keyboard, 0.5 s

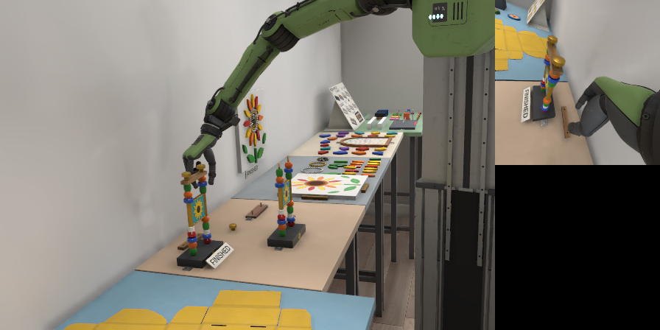R -152 378 1463, 10 99 -10, -85 3 -53, 19, tips 15 23 125, 16 71 125, 6 43 74, -10 40 66. Base. Camera 554, -1 22 97, 100 6 0

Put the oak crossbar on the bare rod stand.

> w2 x1 B -1 0 2.0
